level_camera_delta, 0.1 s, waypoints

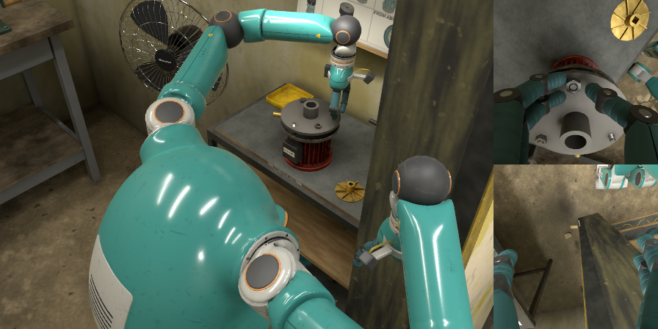R 218 723 508, 0 100 0, -53 0 85, 126, tips 0 -75 146, 12 74 147, -12 74 147. L 217 837 1152, -1 100 0, -36 0 -93, 20, tips 0 19 145, 12 -18 146, -12 -18 147. Base. Camera 1024, -2 66 75, 100 3 0

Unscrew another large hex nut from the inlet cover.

R500500501 L498501501499533500501t500500500i500500500m500499500 B500501500
